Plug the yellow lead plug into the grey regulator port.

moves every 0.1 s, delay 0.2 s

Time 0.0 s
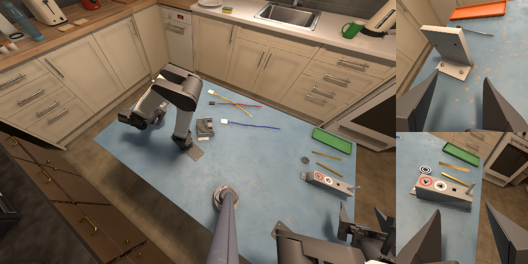C559 R638631259545546576585453477075 L449636382506552585581547466075

hold
L504499499499502507500
L510497497498506517497
L518494495497511529500
L524493494495515539500
L528492494495519544500
L529492495495522544497
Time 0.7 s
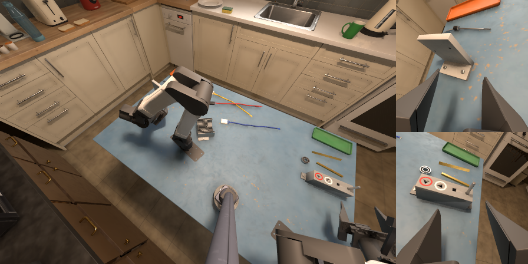C559 R638631259545546576585453478075 L453634381500555584563565457072

L530494498495526541500
L533496502494532538500
L533497505493537533500
L533497508492541529497
L533498510491543527500
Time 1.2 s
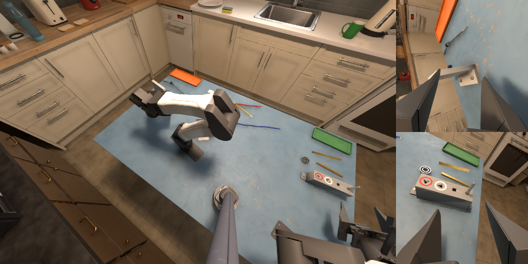C559 R638631259545546576586453477075 L467631381496559581487580441069

L533499513491545525500
L532502515491545523500
L530504516492544523497
L528505517494545523500
L527505518496545524500
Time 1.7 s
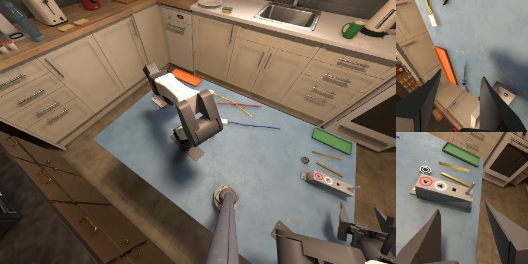C559 R638631259545546576585453477075 L483631387522573564422553467063

L527505519497546524500
L528506518497546524497
L527507518498546524500
L526508519499545524500
L526508520499545523500
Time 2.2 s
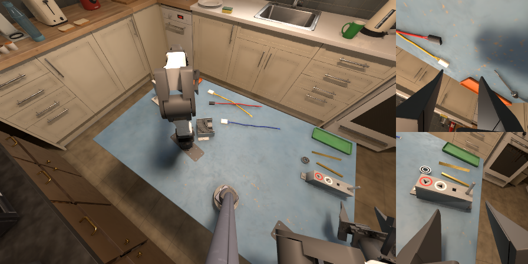C559 R638631259545546576585453478075 L496634396529587539407517533060

L526508522499545523497
L526509523499545524500
L526511524499546524500
L527513524498546524500
L527514525497545524497
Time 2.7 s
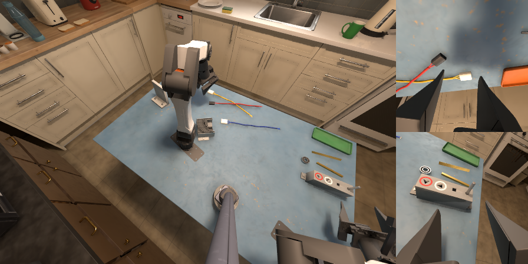C559 R638631259545546576585453477075 L508638406515597521453489588057

L528514525496545524500
L528514526495545524500
L525512523495541522500
L521510519495533518500
L514506512497522512500
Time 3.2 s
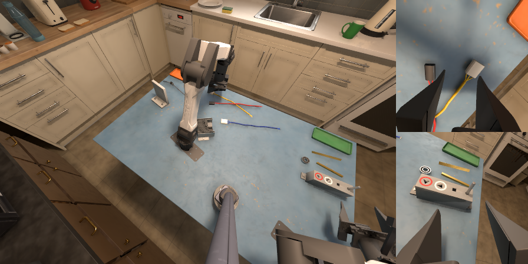C559 R638631259545546576585453477075 L520644418488598513530491595054

L507503506498511506497
L502501502499504502497
L501501501500501501500
hold
hold
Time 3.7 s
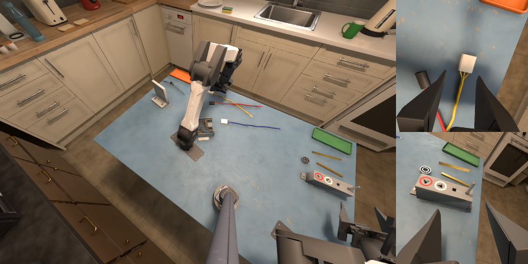C559 R638631259545546576585453477075 L525646422479597514554500584051

L503510504500501501500
L505519507501502502500
L504525506501503503500
L502525503501504503500
L501522501
L501518500500503502500
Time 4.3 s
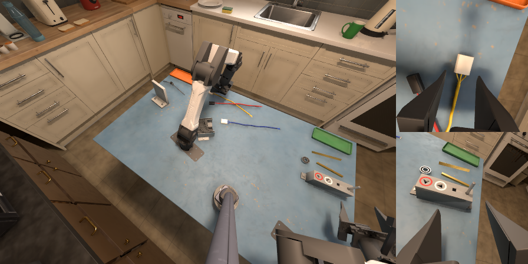C559 R638631259545546576585453478075 L526651424477596515555500583051

L500512500
hold
hold
hold
L499505499500500501487
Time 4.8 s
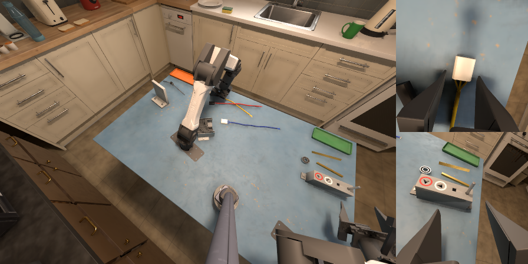C559 R638631259545546576585453477075 L526658424476596517558500582051

L499506499499500501460
L499505499499501501460
L502505501500501501470
L502505500
hold
hold
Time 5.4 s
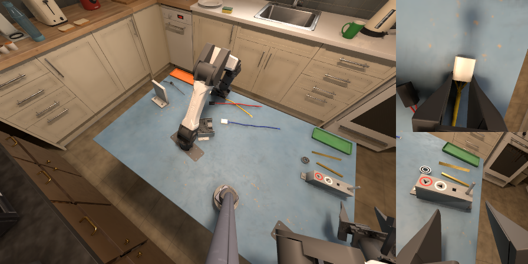C559 R638631259545546576585453477075 L526658424475595516558501581029

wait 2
L499493503502500498500
L496480506503500495500
L494462507505499492500
L490448507507499490500
L487440508509499489500
L486439508509499489500
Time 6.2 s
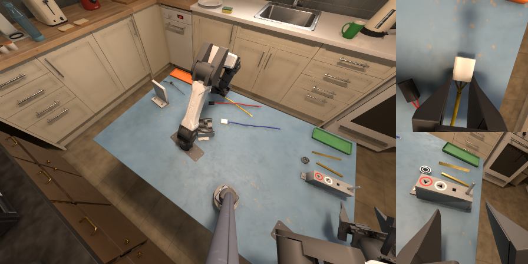C559 R638631259545546576585453477075 L525653425479596518558497582029

L486440506508499489500
L486441504507499489500
L485442503507499490500
L486445503507499491500
L488452502506499492500
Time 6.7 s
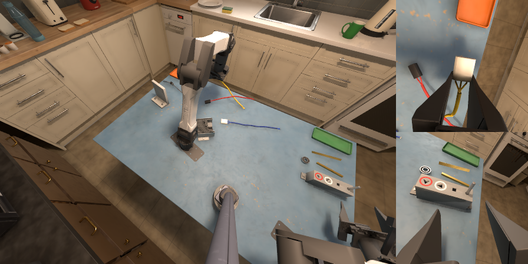C559 R638631259545546576585453478075 L518623428497595531553476581029

L491462502505499493500
L495475501
hold
hold
hold
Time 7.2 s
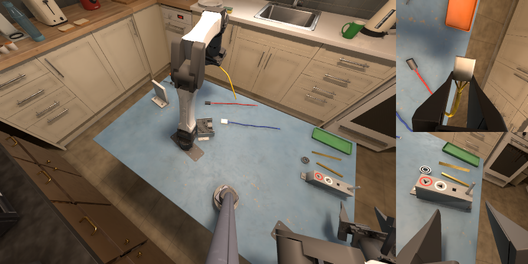C559 R638631259545546576585453477075 L513607429505593537549465580029

hold
hold
hold
L500496500
hold
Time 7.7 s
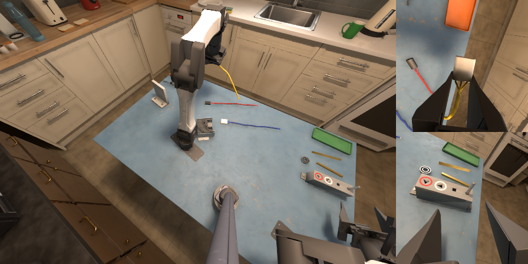C559 R638631259545546576585453477075 L513607429505593537549465580029

L500496500
hold
hold
hold
hold
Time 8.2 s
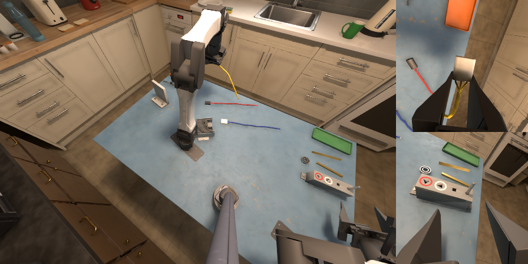C559 R638631259545546576585453477075 L513607429505593537549465580029

hold
hold
hold
L503499488500498500500
L506502474498495501500
L509505457496491503500
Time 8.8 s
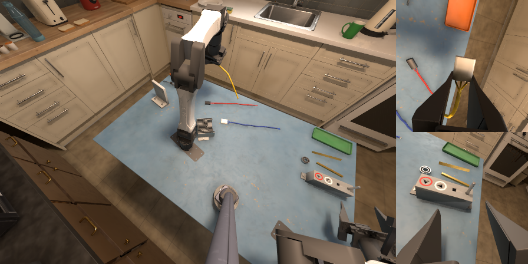C559 R638631259545546576585453477075 L513607429505593537549465580029

L514507445494489504500
L516512440494488505500
L515517441494487505500
L513522443494486506500
L512525445494486506500
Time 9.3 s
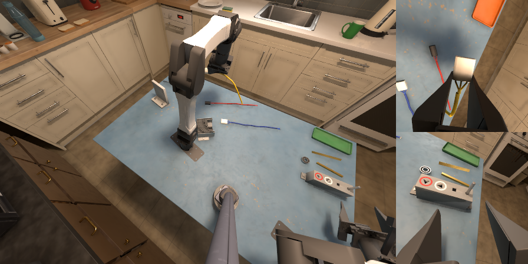C559 R638631259545546576585453477075 L520611406495596529537475589029

L513529448494487506500
L514532451494487505500
L516535451493487505500
L517538451493487506500
L516541452493487506500
